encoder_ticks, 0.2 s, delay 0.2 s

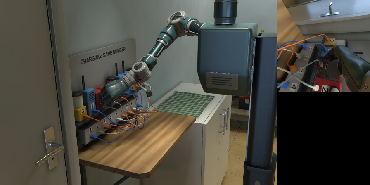R joints 102 38 -133 113 -7 -25 55, 569 -25 183, 70 -2 -72, 12 99 9, 10, tips 15 29 125, 15 65 125, 6 43 73, -10 40 66, -22 39 59. Torso joints 821. Base. Camera -146 1043 625, 43 -85 -29, -90 -44 -3
3211,2481,534,3332,1964,1759,2678,10,15,29,125,15,65,125,6,43,73,-10,40,66,-22,39,59,821,0,0,2048

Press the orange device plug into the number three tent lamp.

3218,2501,544,3369,2001,1743,2634,10,15,29,125,15,65,125,6,43,74,-10,41,65,-21,39,60,824,0,0,2048
